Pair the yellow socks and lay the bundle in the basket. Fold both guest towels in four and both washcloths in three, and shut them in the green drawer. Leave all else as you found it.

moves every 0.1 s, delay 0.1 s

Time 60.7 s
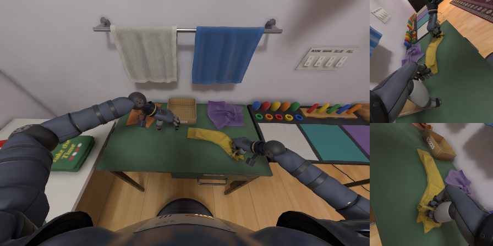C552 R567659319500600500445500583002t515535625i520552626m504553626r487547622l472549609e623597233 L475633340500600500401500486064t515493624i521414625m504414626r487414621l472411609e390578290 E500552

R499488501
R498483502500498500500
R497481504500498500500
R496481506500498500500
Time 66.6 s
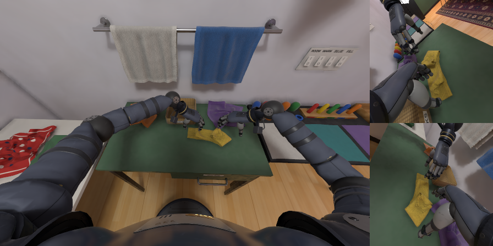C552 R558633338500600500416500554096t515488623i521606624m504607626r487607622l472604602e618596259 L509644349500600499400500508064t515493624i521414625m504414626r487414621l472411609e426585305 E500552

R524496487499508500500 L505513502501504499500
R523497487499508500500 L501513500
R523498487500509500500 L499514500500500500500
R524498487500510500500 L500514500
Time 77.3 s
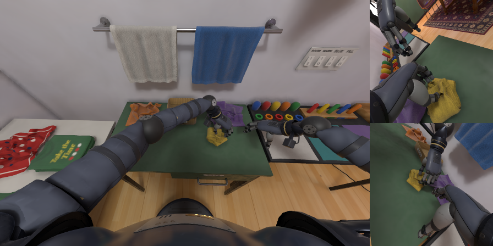C552 R585630324500600500438500578096t515488623i521606624m504607626r487607622l472604602e635568236 L549648342500600500405500530037t515479624i521427625m504427625r487428622l472425610e468582303 E500552

hold
L499499499500499500500
hold
L500500500
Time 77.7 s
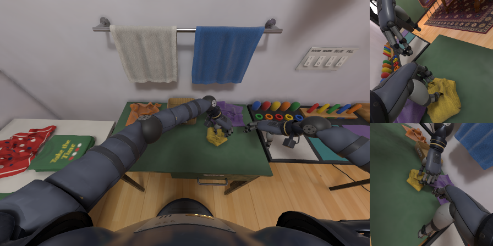C552 R585630324500600500438500578096t515488623i521606624m504607626r487607622l472604602e634568236 L548648342500600501404500529036t515479624i521428625m504427625r487428622l472425610e467582303 E500552

hold
hold
hold
L499497500
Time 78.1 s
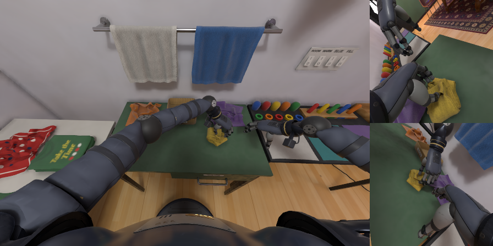C552 R585630324500600500438500578096t515488623i521606624m504607626r487607622l472604602e634568236 L548648342500600500404500528036t515479624i521428625m504427625r487428622l472425610e467582303 E500552

L498493499500498500500
L497487499500496500500
L495481499500494500500e479491509
L492476497500492500500e472488511
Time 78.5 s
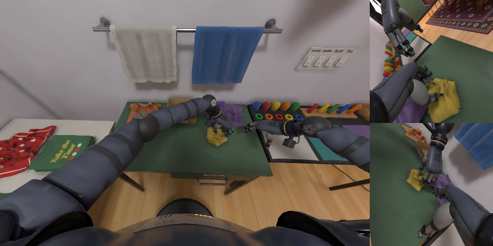C552 R585630324500600500438500578096t515488623i521606624m504607626r487607622l472604602e634568236 L548645342500600501403500525036t515479624i521428625m504427625r487428622l472425610e463582305 E500552

L489474496500490499500e468488511
L484476496499489499500
L479479496499488500500
L474481496500487500500
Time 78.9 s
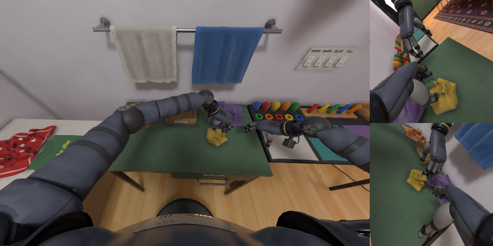C552 R585630324500600500438500578096t515488623i521606624m504607626r487607622l472604602e634568236 L543634340501600501401501511036t515479624i521428625m504427625r487428622l472425610e450576310 E500552

L470483497500487500500
L465485497499487500500
L462487496499487500500e457486498
L459488497500488500500
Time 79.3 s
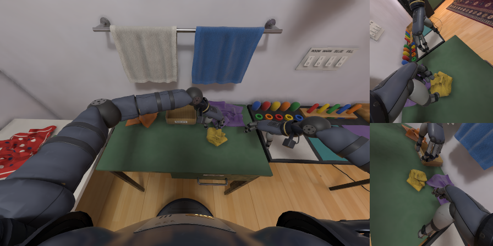C552 R585631324500600500438500578096t515488623i521606624m504607626r487607622l472604602e634568236 L530626339501600501400501491036t515479624i521428625m504427625r487428622l472425610e431571311 E500552

L458489497500488500500
L457490497499487501500
L458491497499487501500
L460492497499488500500
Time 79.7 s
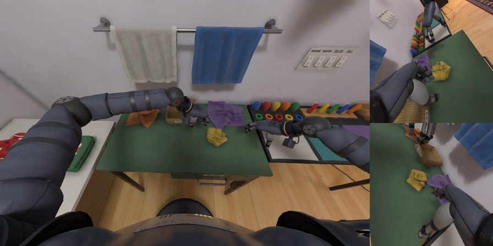C552 R585631324500600500438500578096t515488623i521606624m504607626r487607622l472604602e635568236 L511621337500600501404501472036t515479624i521428625m504427625r487428622l472425610e412567307 E500552

L461493497500488500500e466491484
L461494497500487500500
L462493498499486500500
L462493497499486501500
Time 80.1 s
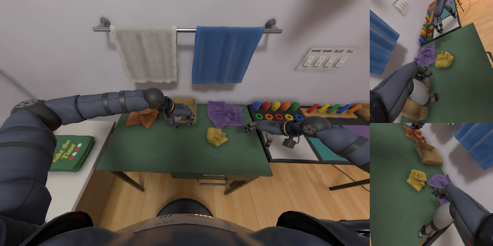C552 R585630324500600500438500578096t515488623i521606624m504607626r487607622l472604602e635568236 L494618336501600501412501453036t515479624i521428625m504427625r487428622l472425610e396563299 E500552

L462494497500487501500
L462495498500487500500
L461495498500487500500
L461495497500487500500
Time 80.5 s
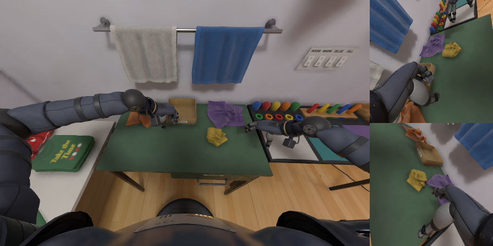C552 R585630324500600500438500578096t515488623i521606624m504607626r487607622l472604602e635568236 L476615335500600501424501436036t515479624i521428625m504427625r487428622l472425610e383562289 E500552

L462496497500487501500e478493474
L465497497499488501500e481492476
L469497498499489500500e485495478
L475499499500491500500e489497482
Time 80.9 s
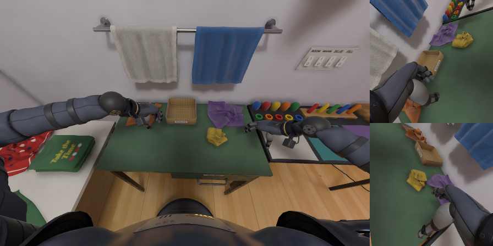C552 R585630324500600500438500578096t515488623i521606624m504607626r487607622l472604602e635568236 L460613334500600501438500422036t515479624i521428625m504427625r487428622l472425610e373559277 E500552

L481500499500493500500
L487499499500496500500
L492499500500498500500
hold
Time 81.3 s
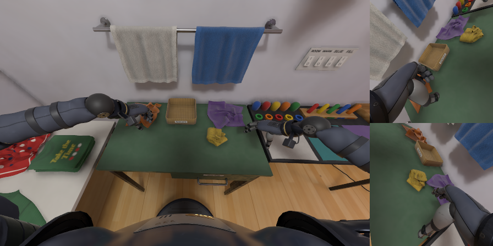C552 R585630324500600500438500578096t515488623i521606624m504607626r487607622l472604602e635568236 L451613333500600501447501415036t515479624i521428625m504427625r487428622l472425610e369558270 E500552

hold
hold
R497500501500499500500
R492500503500497500500
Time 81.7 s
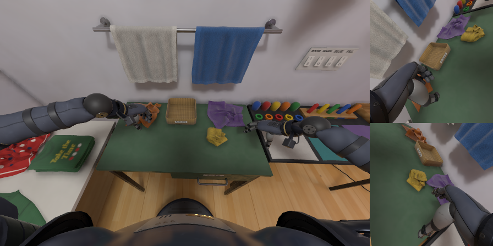C552 R585630324500600500438500578096t515488623i521606624m504607626r487607622l472604602e635568236 L450613333500600500447501415036t515479624i521428625m504427625r487428622l472425610e368558269 E500552

R485501507500495500500
R478501510500493500500
R471501513500491500500
R467502515501489500500
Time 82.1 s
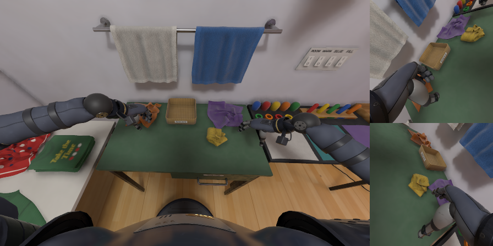C552 R575631328500600499430500571096t515488623i521606624m504607626r487607622l472604602e629582243 L450613333500600501447501415036t515479624i521428625m504427625r487428622l472425610e368558270 E500552

R467502515501488500500
R468503514500488500500
R471504513500488500500
R473505512500488500500
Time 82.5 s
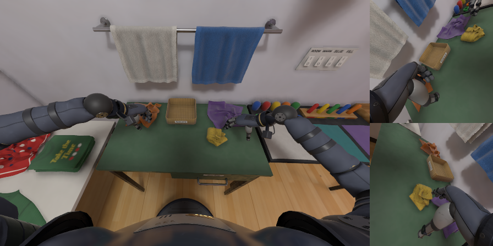C552 R561632335500600500418500557096t515488623i521606624m504607626r487607622l472604602e621593255 L450613333500600501447501415036t515479624i521428625m504427625r487428622l472425610e368558269 E500552

R475506511500488500500
R478507511500488500500
R480508509500489500500
R482508508501489500500
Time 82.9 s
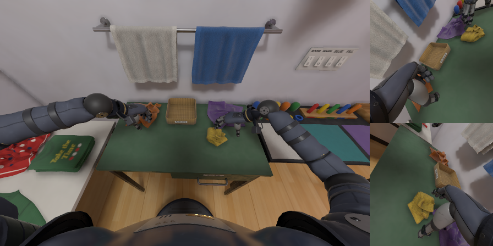C552 R552635339500600499409500542096t515488623i521606624m504607626r487607622l472604602e615597263 L450613333500600501447501415036t515479624i521428625m504427625r487428622l472425610e369558270 E500552

R485510507501490500500
R487514506500491500500
R488521505500493501500
R490528505500495501500
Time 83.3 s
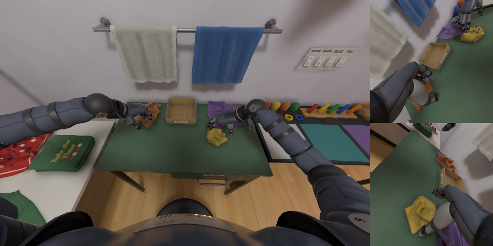C552 R545641342500600500404500528096t515488623i521606624m504607626r487607622l472604602e608601270 L450613333500600501447501415036t515479624i521428625m504427625r487428622l472425610e368558270 E500552

R494531503500497500500
R497530501500498500500
R499525500
R501519500
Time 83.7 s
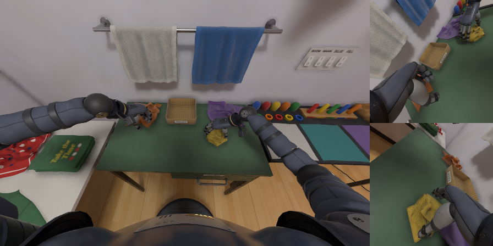C552 R543654343500600499403500524096t515488623i521606624m504607626r487607622l472604602e603605271 L450613333500600501447501415036t515479624i521428625m504427625r487428622l472425610e368558269 E500552

R500513500
R500508499
hold
R500501500
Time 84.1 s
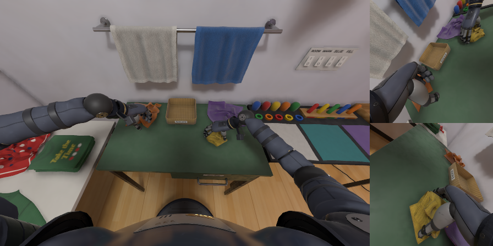C552 R543659343500600499403500524096t515488623i521606624m504607626r487607622l472604602e601607270 L450613333500600501447501415036t515479624i521428625m504427625r487428622l472425610e368558269 E500552

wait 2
Rt501500500
R501501500t500513501i500492501m500491499r500492500l500494503
R501502500t500516501i500488501m500488499r500488500l501491505
R500502500t500515501i500487501m500488500r500489500
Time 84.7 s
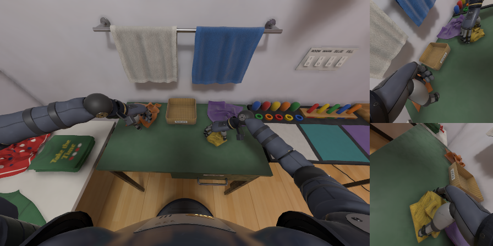C552 R543659343500600500403500524093t515493624i521601625m504601625r487602622l472601604e601607270 L450613333500600501447501415036t515479624i521428625m504427625r487428622l472425610e368558270 E500552

Rt500514500i500488500m500487500r500489500l500494503
Rt500515500i500488500m500487500r500489500l500493503
R500502500500499500500t500515500i500489500m500488500r500489500l500491502
Rt501514500i500488500m500488500r500489500l500489501
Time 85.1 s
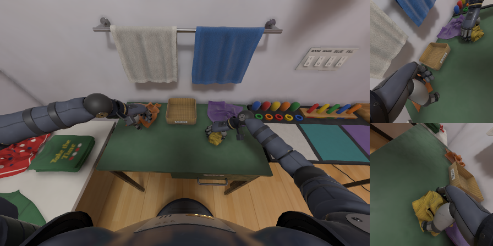C552 R543659343500600500403500523057t514511624i521583625m504583625r487586622l472589609e601607270 L450613333500600501447501415036t515479624i521428625m504427625r487428622l472425610e369558270 E500552

Rt501512500i500488500m500488500r500488500l500488500 L500500500
Rt501510500i500488500m500488500r500488500l500489500
Rt500509500i500487500m500488500r500488500l500488500
Rt500509500i500487500m500488500r500487500l500488500
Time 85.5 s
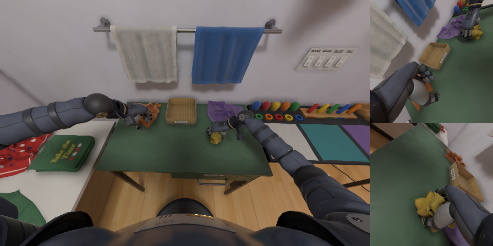C552 R543659343500600500403500523034t515521624i521570626m504569625r487571622l472574609e601607270 L450613333500600501447501415036t515479624i521428625m504427625r487428622l472425610e368558270 E500552

Rt500510500i500488499m500488500r500487500l500488500
Rt501507499i500494498m500498499r500492499
Rt503522494i499487496m501495498r500494499l500492500
Rt504535487i499481493m501491496r500495500l500494500
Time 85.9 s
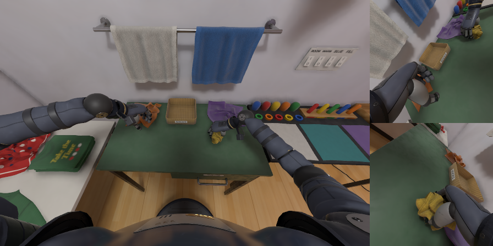C552 R543659344500600500403500523023t514524625i521562625m504562625r487560622l472563609e601607270 L450613333500600501447501415036t515479624i521428625m504427625r487428622l472425610e368558270 E500552

Rt504535486i499481493
Rt504530488i499482493
Rt504529488m500491497r501496499l501498500
Rt504530487i498481492m500490496r501495499l501498500
Ri499480492l500497500
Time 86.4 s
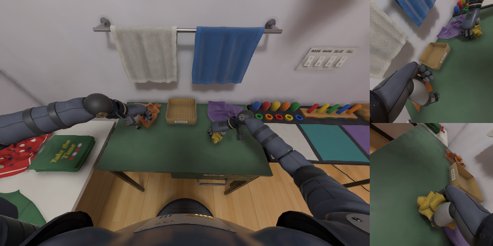C552 R543659343500600500403500523012t515532623i521559625m504560625r487558623l472558610e601607270 L450613333500600501447501415036t515479624i521428625m504427625r487428622l472425610e369558270 E500552

Rm500490496r500495499
Rt504530487i500479492r501492497
R500502499t503531487m501490496l501498499
Rt503532486m501489496
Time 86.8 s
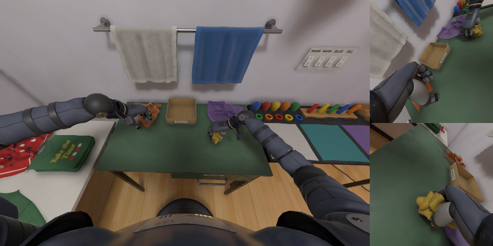C552 R543659343500600500403500523011t516532623i525558625m504559625r487556623l472555610e601607270 L450613333500600501447501415036t515479624i521428625m504427625r487428622l472425610e369558270 E500552

hold
Rt503532487l500499500
Rt502531487i494481493
Rt502530488l500498500
Rt502529489i495482493m500491496
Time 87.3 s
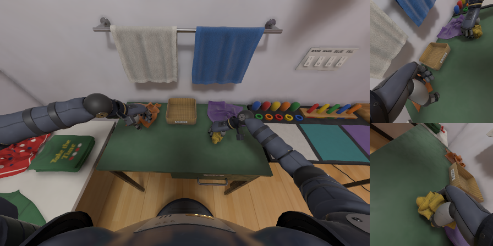C552 R543659343500600500403500523011t516531623i523558626m504558625r488555622l472554609e601607270 L450613333500600501447501415036t515479624i521428625m504427625r487428622l472425610e369558270 E500552

Rt502527490
Rt502525492i499483494m501492497r500495498
Rt502524492m501492497r500496498
Rt502523492i500484494
Rt502522493i499485495l500499500
Rt501520494m500493497
Rt501519494i499486495
Rr501497499
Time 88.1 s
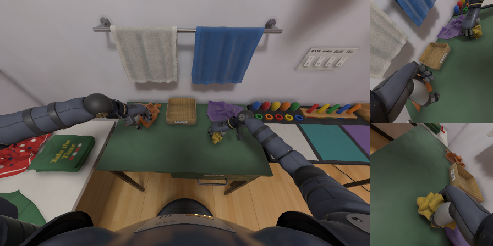C552 R543659343500600500403500523013t516530624i522558627m504557626r487555622l472552609e601607270 L450613333500600501447501415036t515479624i521428625m504427625r487428622l472425610e369558270 E500552

Rt501518495i500487496m501494498
hold
Rt501519494i499487495
hold
R501501500t501517496i499488496
R501498500500501500500t501519495i499487496
R501492500t501521494i499486495m500493497
R500484500t501520494l501499500
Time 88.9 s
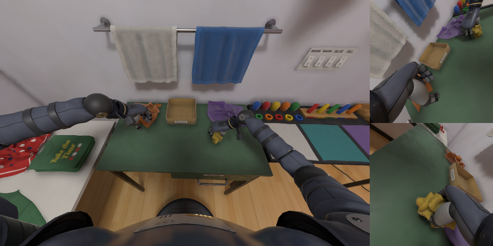C552 R543658343500600500403500524013t516529625i522558627m504557626r487554622l472552609e601607270 L450613333500600501447501415036t515479624i521428625m504427625r487428622l472425610e368558269 E500552

R499478500t501518495i499488496
R498476501500501500500t501517496m501494498
R498475502t501516496i498490497m501495498
R498476502t500515496
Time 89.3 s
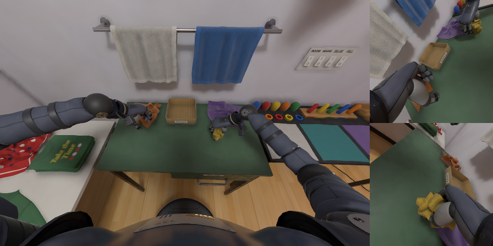C552 R542649344500600500403500525014t516529625i522558627m504557626r488554622l472552610e603605271 L450613333500600501447501415036t515479624i521428625m504427625r487428622l472425610e368558269 E500552

R498478502500502501500t500514497i499490497l500499500
R497479503500503502500t500509498i500492497m500496498r500498499
R494479505501503503500
R491479507501504504500i499493498
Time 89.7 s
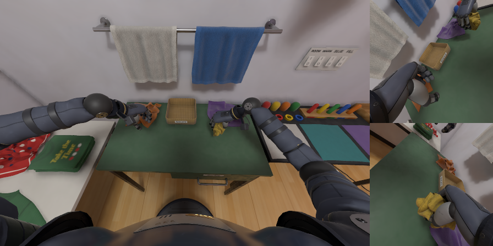C552 R541639345498600500404498528015t515527625i522558626m504557626r487554622l472551610e604602273 L450613333500600501447501415036t515479624i521428625m504427625r487428622l472425610e368558269 E500552

R488480509501504504500t500512498i499492498
R487481510501504503500t501515496i499490497m500495498
R487483511501504503500
R487484512501503503500t501514497i499491497m500496498
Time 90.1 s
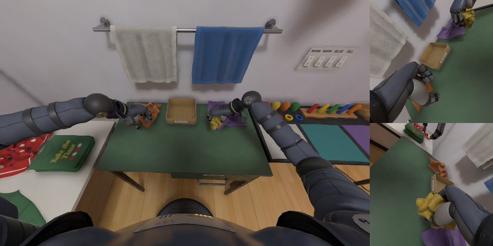C552 R535630349493600502406493533014t515528625i521558627m504557626r487554622l472551610e602601276 L450613333500600501447501415036t515479624i521428625m504427625r487428622l472425610e368558269 E500552

R489488510501503502500t500512497
R492492506501502501500t501513497
R495496503501501501500t501513497
hold
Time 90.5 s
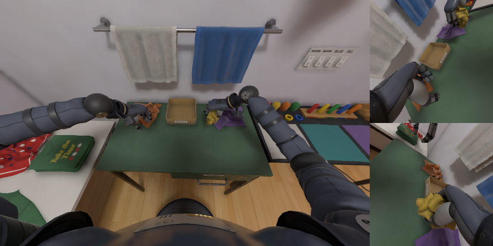C552 R531626353491600504407490536014t515528625i521558627m503557626r487554622l472551610e599600280 L450613333500600500447501415036t515479624i521428625m504427625r487428622l472425610e369558269 E500552

hold
hold
R498500501
R496500503500501501500
R492500507500502502500
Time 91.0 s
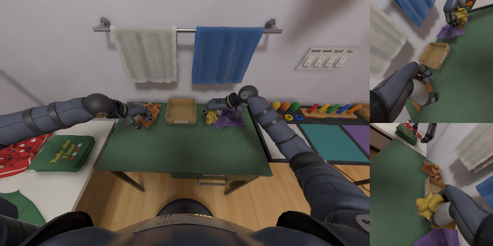C552 R530625353490599504408489537014t515528625i521558627m503557626r487554622l472551610e598601281 L450613333500600501447501415036t515479624i521428625m504427625r487428622l472425610e368558269 E500552

R488500511501503502500
R483500514502504502500
R480500516502505503500
R478500518502505503500
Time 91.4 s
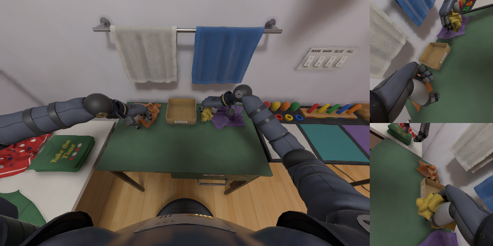C552 R524626359487599506410486541014t515528625i521558627m503557626r487554622l472551610e594601283 L450613333500600501447501415036t515479624i521428625m504427625r487428622l472425610e368558269 E500552

R477499520502505504500
R478499520502505504500
R479500520502506504500
R479500520503506504500
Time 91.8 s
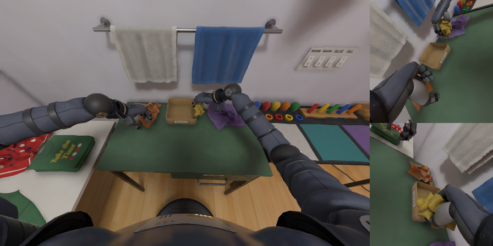C552 R514625368482598510414480548014t515528625i521557627m503557626r487554622l472551610e585602288 L450613333500600501447501415036t515479624i521428625m504427625r487428622l472425610e368558269 E500552

R479500519503505503500
R480501520502505503500
R480502521502506503500
R480506522503506503500
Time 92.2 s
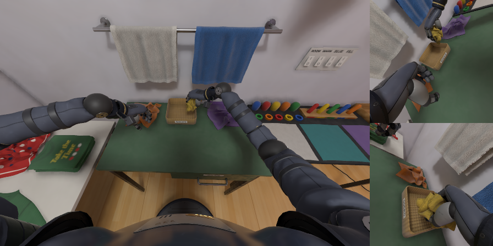C552 R503626378478596515420474554014t515528625i521557627m503557626r487554622l472551610e574602294 L450613333500600501447501415036t515479624i521428625m504427625r487428622l472425610e368558269 E500552

R479511523503506503500
R480515523503506503500
R483518521503506503500
R488520515502505502500
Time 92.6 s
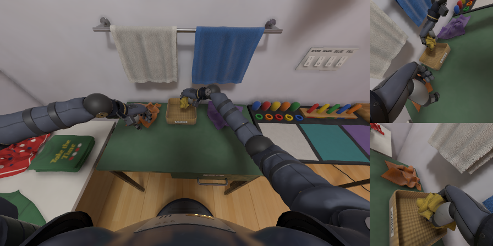C552 R494632388475595520427468560014t514528625i521557627m503557626r487554622l472551610e563601297 L450613333500600501447501415036t515479624i521428625m504427625r487428622l472425610e369558269 E500552

R493521510502504502500
R497524506
R499526503
R499527502
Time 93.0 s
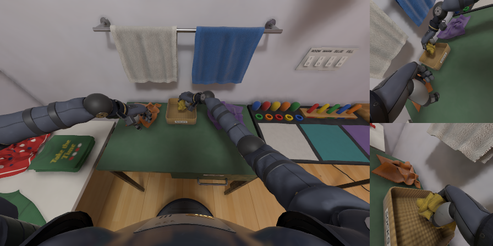C552 R492642392474594522429466562014t514528625i521557626m503557626r487554622l472551610e558602297 L450613333500600501447501415036t515479624i521428625m504427625r487428622l472425610e368558269 E500552

R500528501
R500525500500501500500
R500519501
R500513501
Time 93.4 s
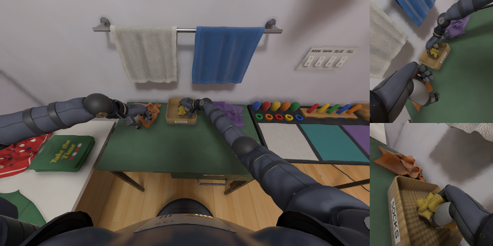C552 R492653392474594522430466562014t514528625i521557626m503557626r487554622l472551610e553603296 L450613333500600501447501415036t515479624i521428625m504427625r487428622l472425610e369558269 E500552

R500507500
R500503500
R500501500
hold
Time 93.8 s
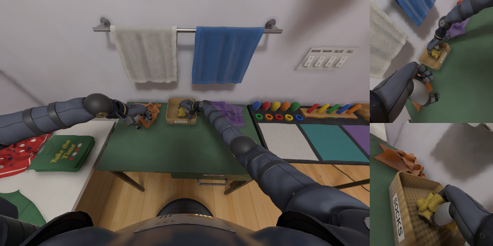C552 R492656392474594523430466562014t514528625i521557626m503557626r487554622l472551610e551602296 L450613333500600501447501415036t515479624i521428625m504427625r487428622l472425610e368558269 E500552

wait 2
Rt501508499i500497499m501501500r500503500l499504501
Rt501492501i501515502m500518502r499518502l497518503
Rt501475500i500533500m500531501r500537501l498535500
Rt501471499m500533499r501531500l502538495
Rt500472498i499525497
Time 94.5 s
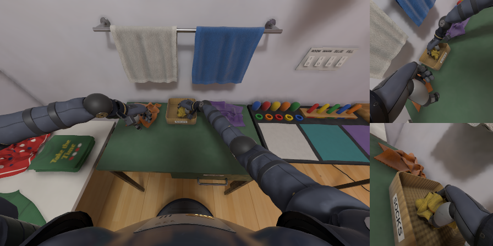C552 R492656392474594523430466563038t515520626i522573628m504574628r486573624l468570613e551602296 L450613333500600501447501415036t515479624i521428625m504427625r487428622l472425610e368558269 E500552

Rt500477497i500512498m500511498r501511498l502513495
Rt500481496i500505499m500504499l501505498
Rt500485496r500505499
hold
